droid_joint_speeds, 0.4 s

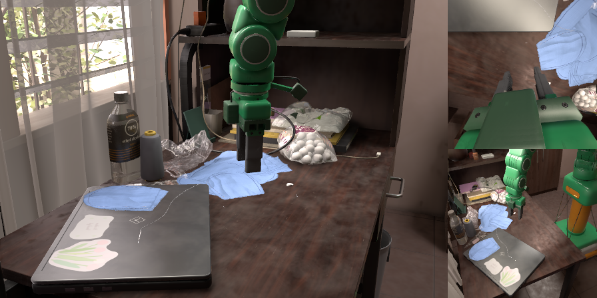R joints -27 14 9 22 -22 17 -9, 673 182 103, 4 -5 -100, 61 -79 6, 48. Camera 386 933 382, 39 -87 -31, -91 -41 -1

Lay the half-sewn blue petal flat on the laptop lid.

[0.12, 0.06, 0.07, -0.02, -0.15, -0.05, -0.39, 0.49]
